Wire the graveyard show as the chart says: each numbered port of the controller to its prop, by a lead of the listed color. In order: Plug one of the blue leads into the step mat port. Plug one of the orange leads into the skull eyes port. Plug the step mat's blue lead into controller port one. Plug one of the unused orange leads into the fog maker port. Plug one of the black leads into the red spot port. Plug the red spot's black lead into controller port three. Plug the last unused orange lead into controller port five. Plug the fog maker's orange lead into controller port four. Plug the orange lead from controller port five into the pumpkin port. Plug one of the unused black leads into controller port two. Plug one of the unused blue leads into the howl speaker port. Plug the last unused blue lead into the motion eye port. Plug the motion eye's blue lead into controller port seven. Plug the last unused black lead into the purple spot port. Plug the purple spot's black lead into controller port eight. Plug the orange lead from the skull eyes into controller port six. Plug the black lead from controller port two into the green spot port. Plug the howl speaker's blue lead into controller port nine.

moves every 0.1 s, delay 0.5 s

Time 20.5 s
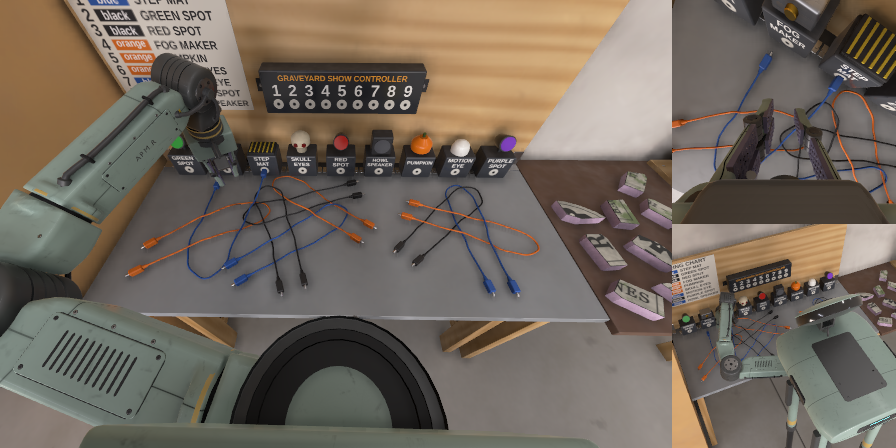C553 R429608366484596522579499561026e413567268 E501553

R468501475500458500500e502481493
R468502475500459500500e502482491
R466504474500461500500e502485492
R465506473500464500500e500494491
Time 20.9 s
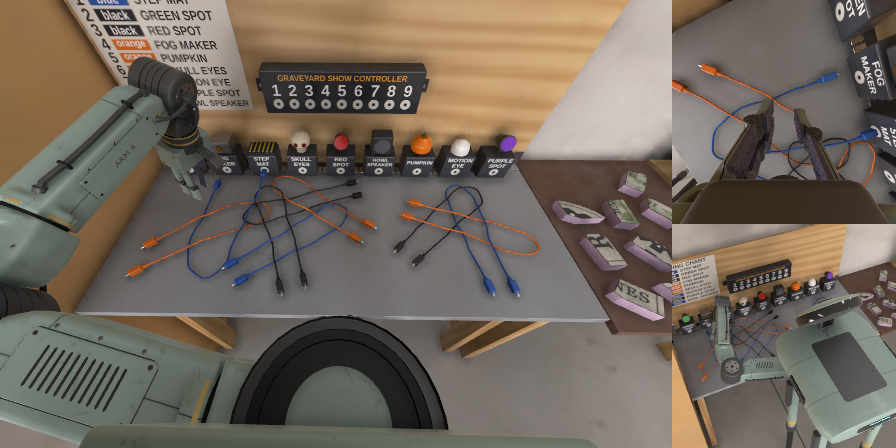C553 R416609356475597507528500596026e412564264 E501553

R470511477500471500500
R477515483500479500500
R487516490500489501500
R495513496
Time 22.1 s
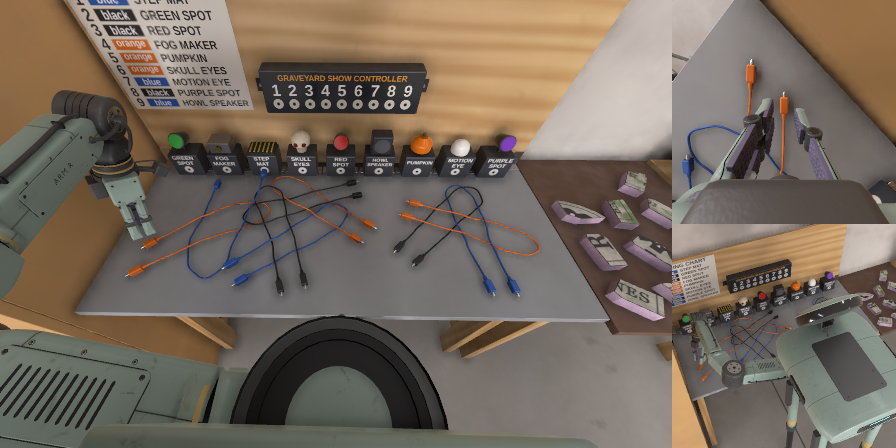C553 R389618336481597483433500574026e412560257 E501553

R502517500499501499500
R501521500e499507501
R500520501
R501516500
R501512500
R500506500
R499503500
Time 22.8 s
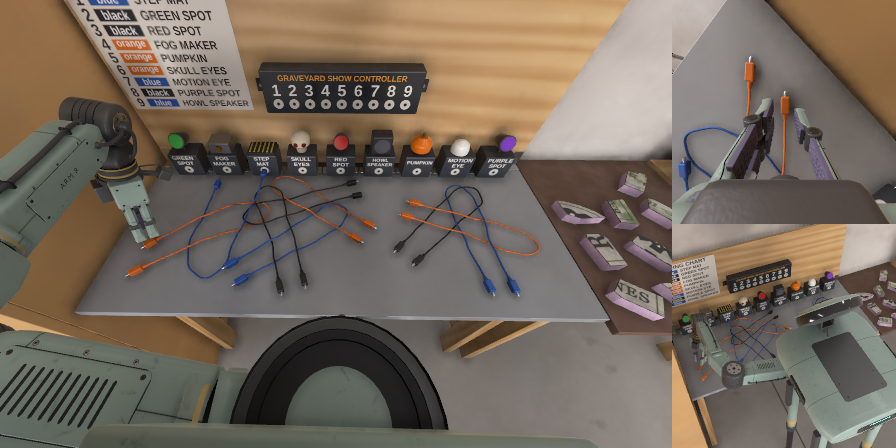C553 R390622336481597482433501574026e412562257 E501553

hold
hold
R500500500500500500474
hold
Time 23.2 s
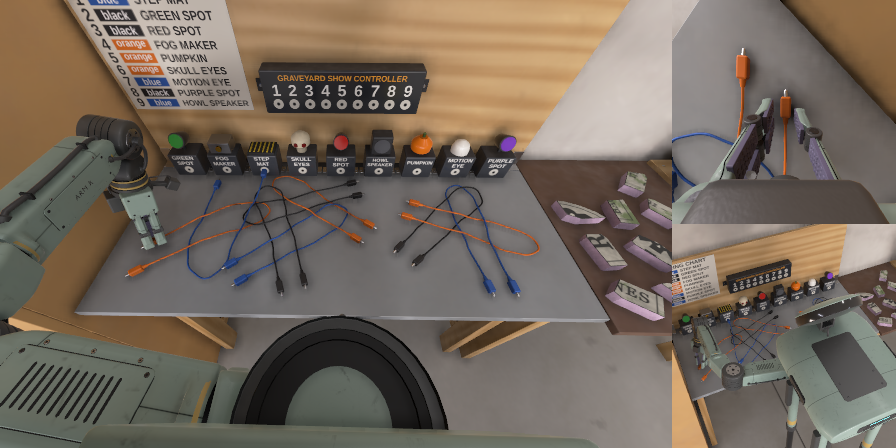C553 R390629336481597482433501575026e411565257 E501553

hold
hold
hold
hold
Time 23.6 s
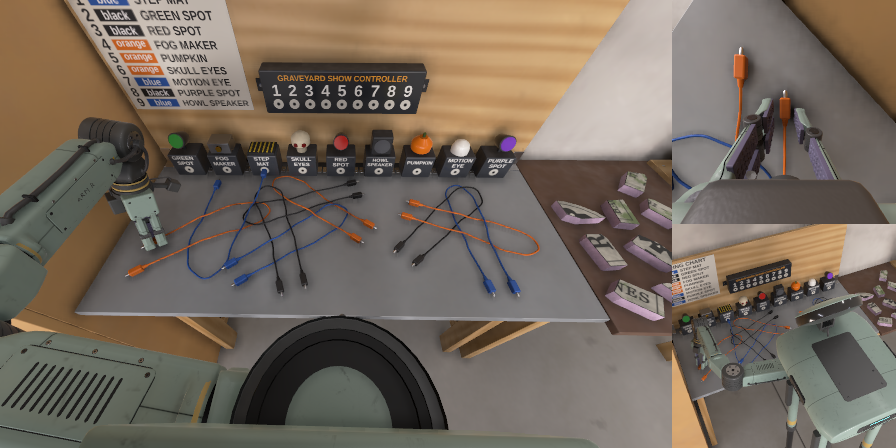C553 R390629336481597482433501575026e411565257 E501553

hold
hold
R500491500
R500480500
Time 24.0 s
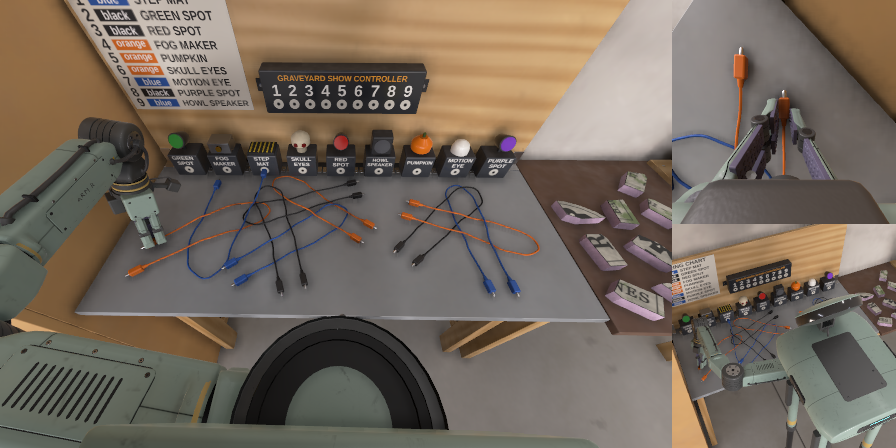C553 R390629336481597482433501575013e411565257 E501553

R500463500e503481499
R501449500e505473500
R503439500500501500500e507469501
R506436502500504500500e508470503
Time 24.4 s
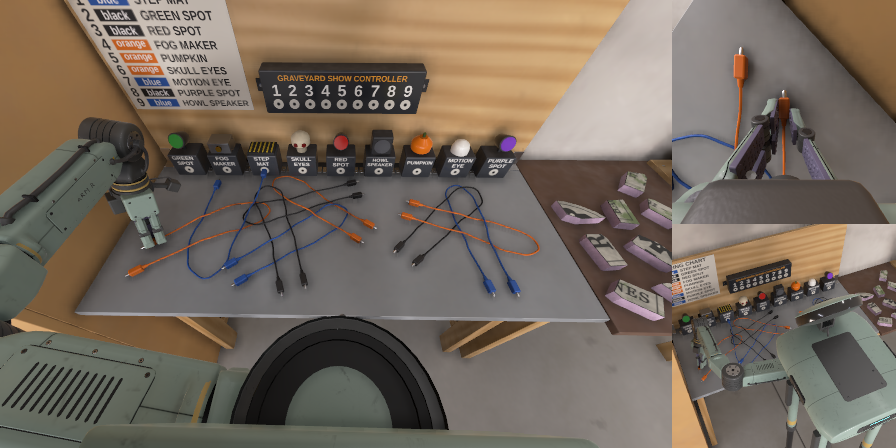C553 R390629336481597482433501575013e411565257 E501553

R519443507500513500500e509471503
R534456513499522500500
R546477517499529501500
R551495520499532500500
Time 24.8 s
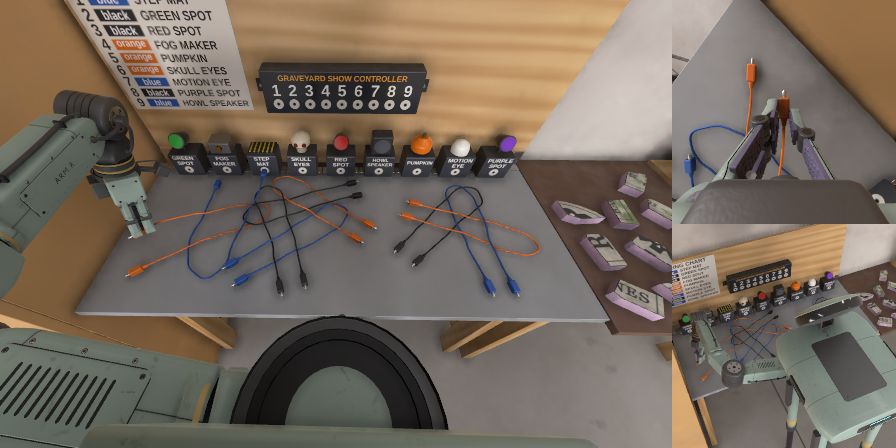C553 R390611336481597482434501575013e413555257 E501553

R550506520500534500500e500502507
R549509519500535499500e500503507
R549509518500536499500e499507508
R548510519500538499500e498511510
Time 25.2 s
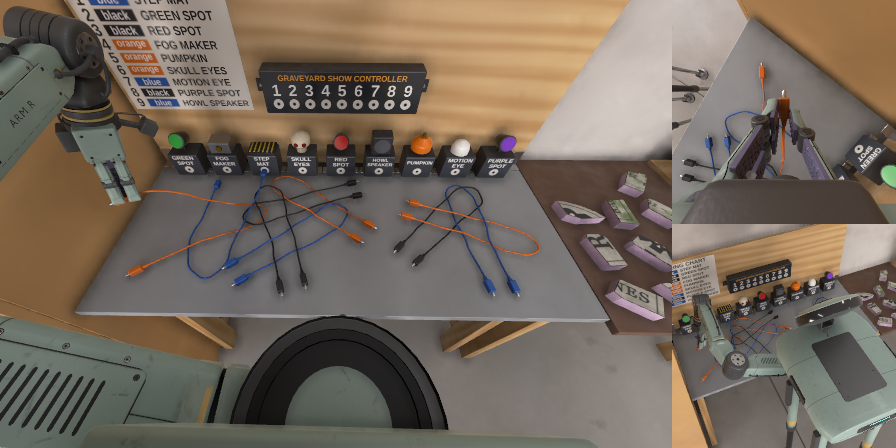C553 R401589340477596487453500588013e416545259 E501553

R547510519500538500500e499510513
R548510518500538500500e499511514
R547509517500536499500e500511516
R548509518500537499500e501512518
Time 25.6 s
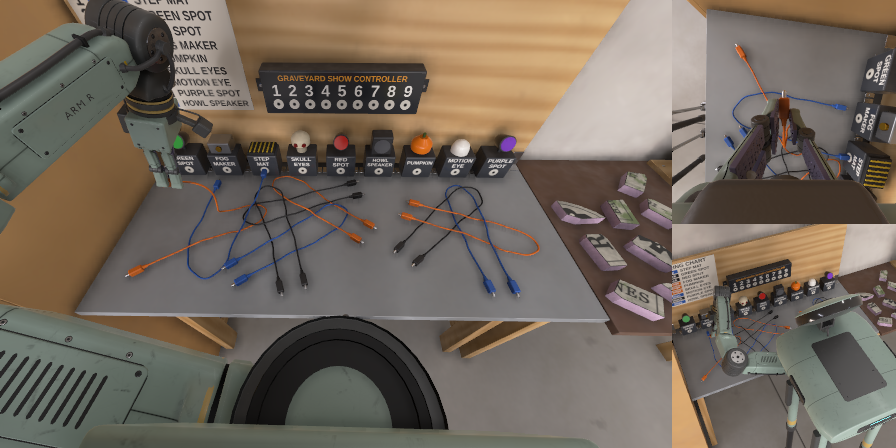C553 R422591348473596500503501600013e416547262 E501553

R548510519501537500500e503512521
R548512520501536499500e504515524
R548518522500535499500e506518529
R543526524500533500500e507522530
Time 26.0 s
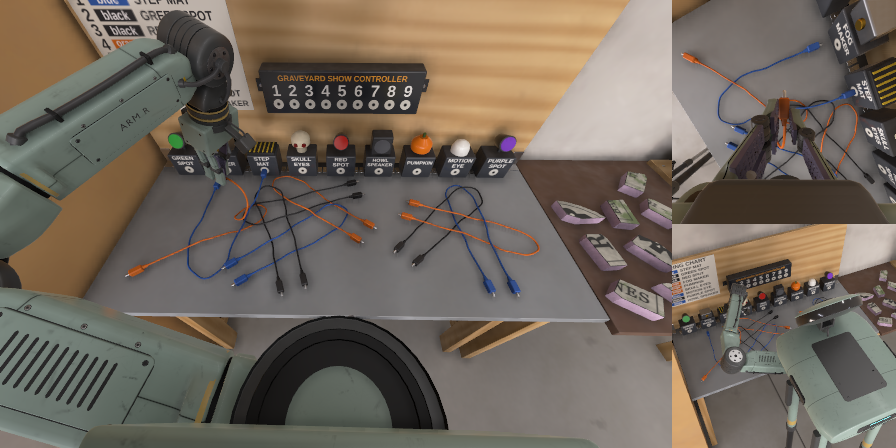C553 R443595356477596515556501583013e416551269 E501553

R531538525501530500500e505525523
R517545524501525499500
R507544523500516499500
R501536522500506500500
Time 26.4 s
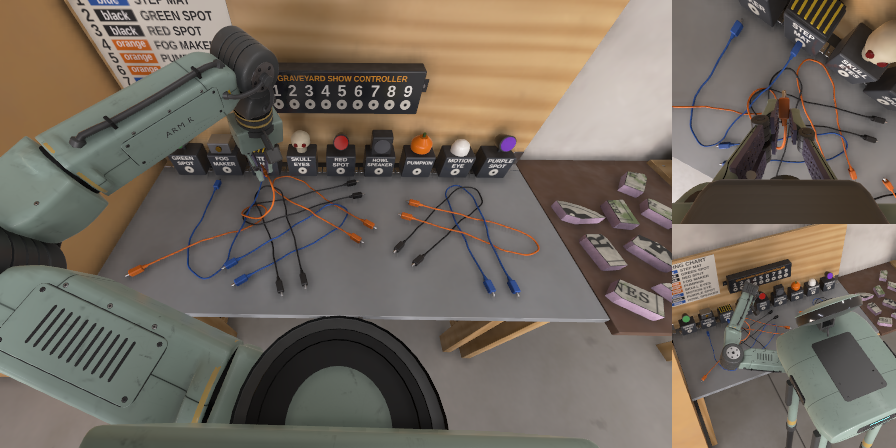C553 R464600364488596525591500541013e418557280 E501553

R499523517501501500500
R499511512
R498503506
R499501502
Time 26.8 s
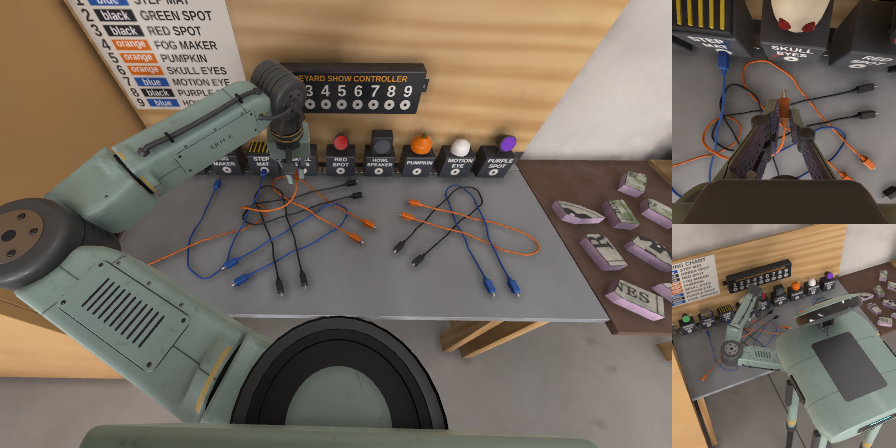C553 R476617375500596527600500501013e420569289 E501553

hold
hold
hold
hold
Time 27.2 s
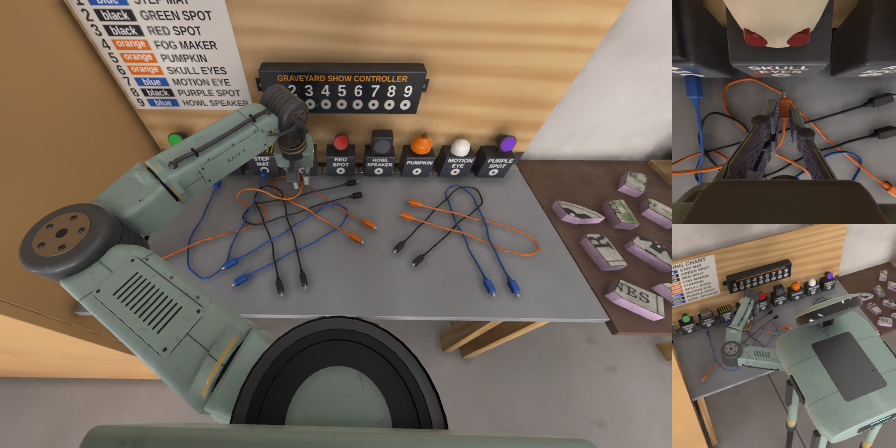C553 R476625382501596528600500498013e422573292 E501553

hold
hold
hold
R499500504498500500500
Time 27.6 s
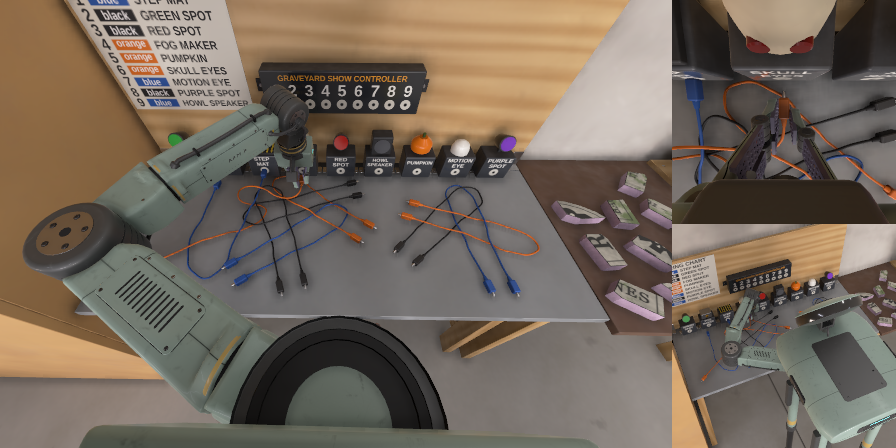C553 R476625382500596528600500498013e422573292 E501553

R499499508497500500500
R499499509e505496508
R500500508e504496506
R500500508
R500500508
R500500509
R500500509
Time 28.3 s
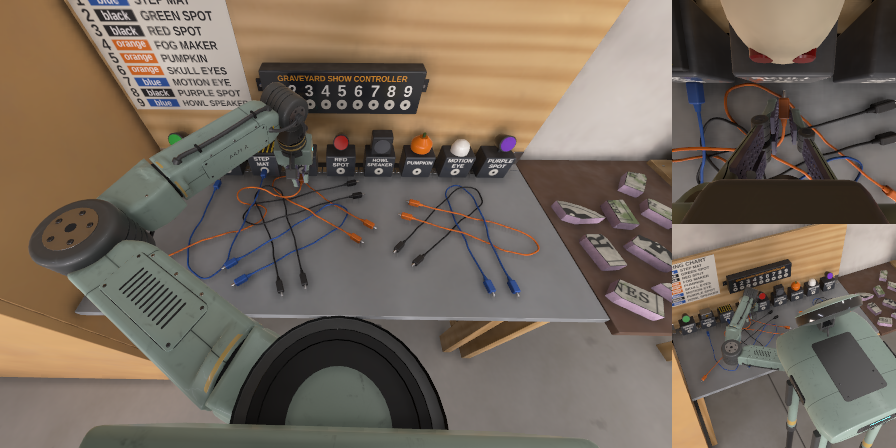C553 R476625384500597525600500498013e424572295 E501553

R500500509
R500500509
R500500506
hold
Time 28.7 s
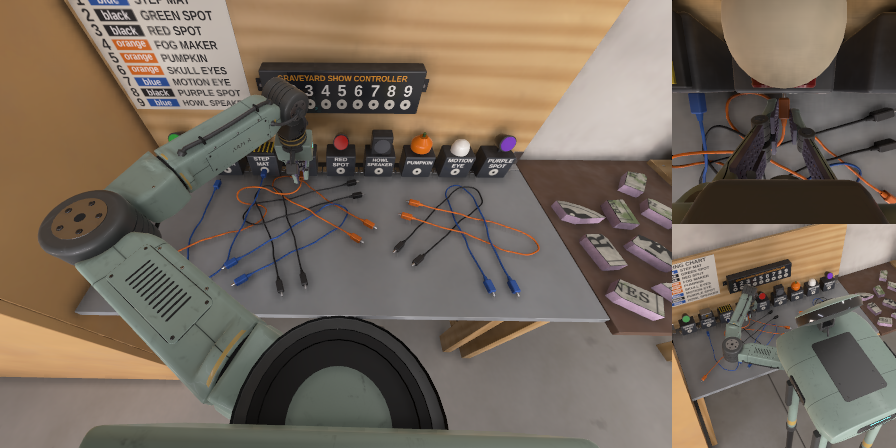C553 R476625387500597524600500498013e425571297 E501553

hold
R500500502
R500500499
R500500498
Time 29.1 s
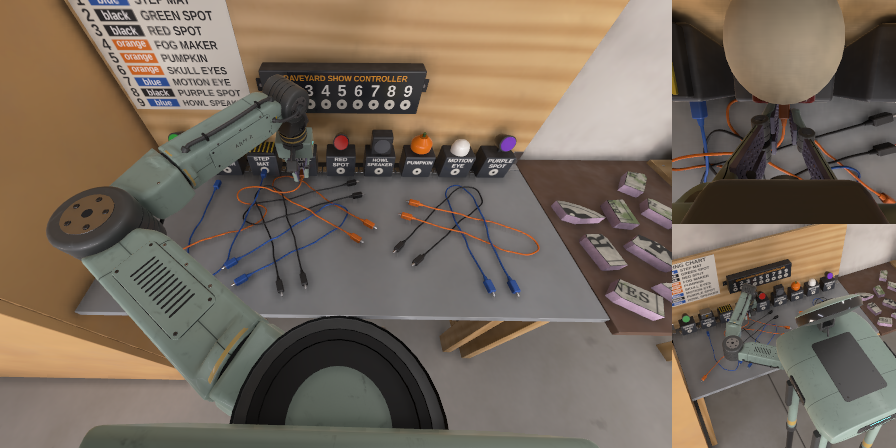C553 R476625388500597524600500498013e426572299 E501553

hold
hold
R500500499500500500513
R500499499
R500493496
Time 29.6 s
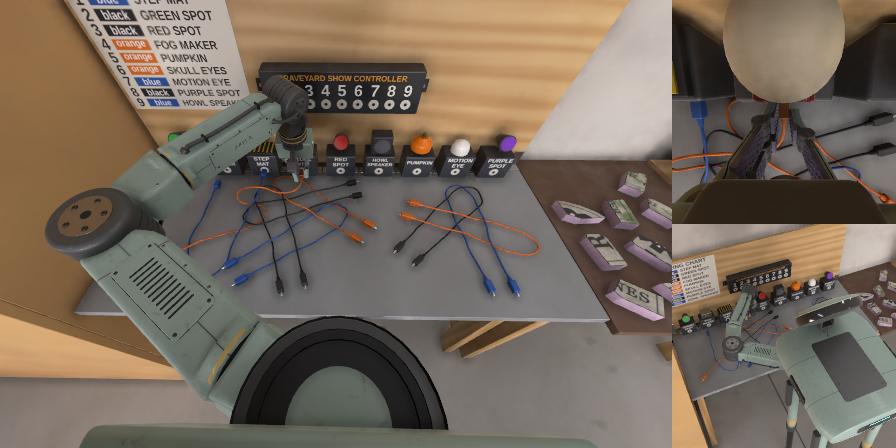C553 R475625388500597525600500498013e425572297 E501553

R499484492
R493469484e494483488
R484459478e490479480
R467464481e486485472
R450480490e486493471
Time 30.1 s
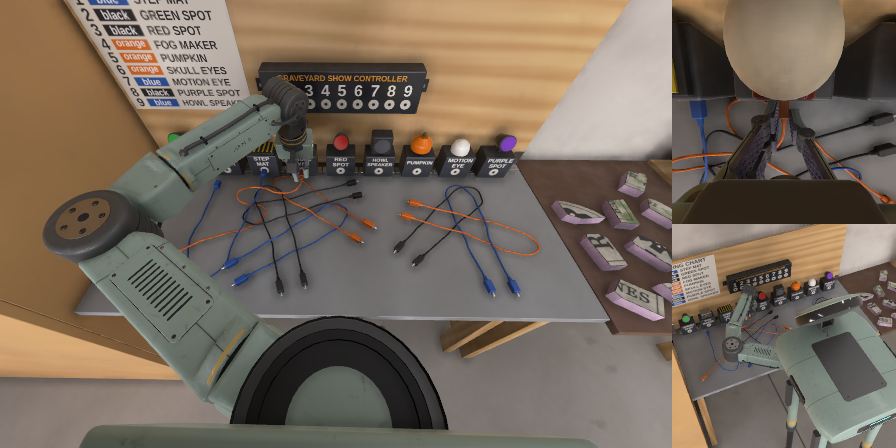C553 R475624387500597526600500498013e425572297 E501553

R441492496e488501475
R438498499e490504478
R440502501500501500500e492507482
R440504502e494507486
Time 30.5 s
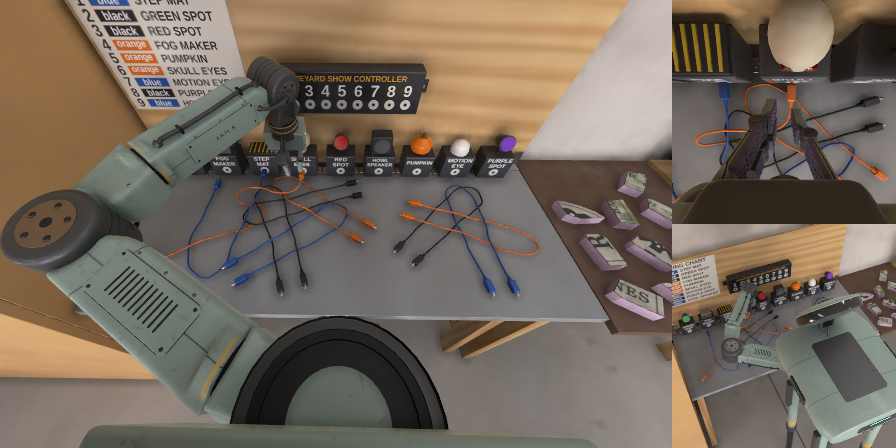C553 R468611381500596526600500498026e421565289 E501553

R440505502e496506491
R444507501e497507493
R453512501e498508496
R467517501e498508498
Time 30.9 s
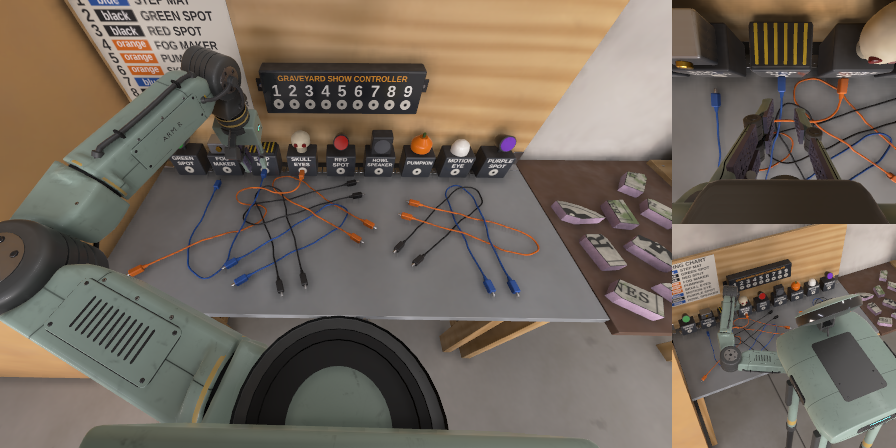C553 R442609380501597526600500498026e416567279 E501553

R484516501
R495512500
R500507500
hold
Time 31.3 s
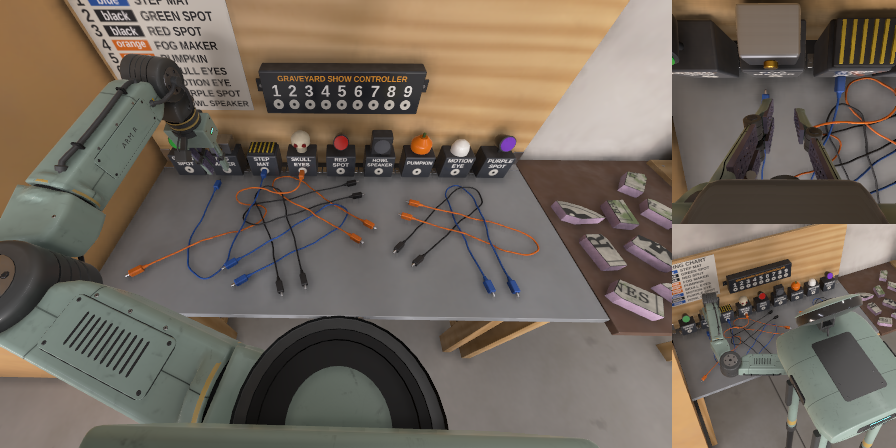C553 R418613381501597526600499497026e415570276 E501553

R500500500
hold
hold
hold
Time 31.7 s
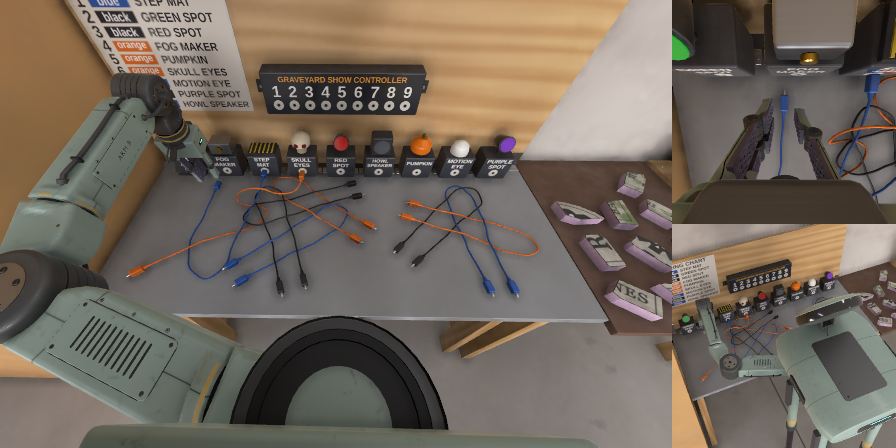C553 R414619381501597526600500497026e414573276 E501553

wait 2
R500508501500503500500
R499517502500506500500
R499521502500505499500
R500520501
R501516500
R501511499
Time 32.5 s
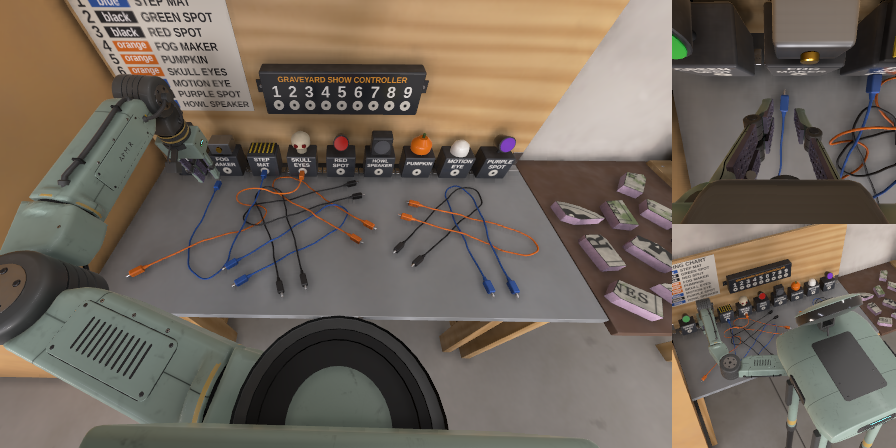C553 R414619381501597526600500497026e414574276 E501553

R500506500
R499503500
hold
hold
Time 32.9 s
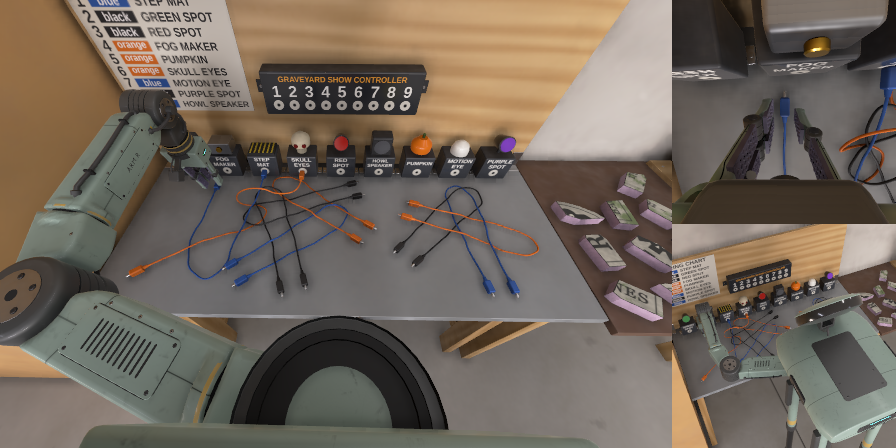C553 R414627382503597526600499491026e414579276 E501553

R500500500500500500474
hold
hold
hold
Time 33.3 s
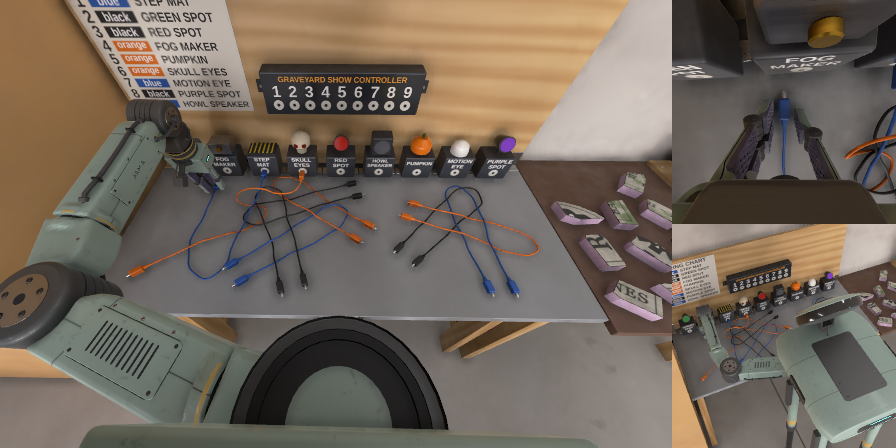C553 R414630381503597526600499491026e414580276 E501553

hold
hold
hold
hold
